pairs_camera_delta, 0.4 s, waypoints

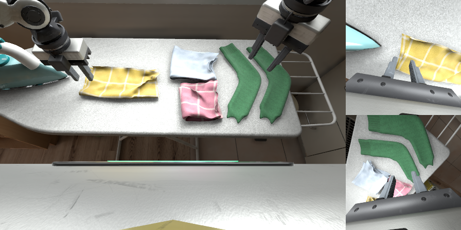R 220 -136 404, 0 41 91, 70 65 -29, 43. L -273 -118 499, 0 41 91, 100 0 0, 33. Base. Head 0 66. Camera 1325, 0 -41 -91

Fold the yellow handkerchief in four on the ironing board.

L: position x=+3 y=+0 z=+15 grip=+1 | base forward=+0 left=+0 turn_left=+0.0
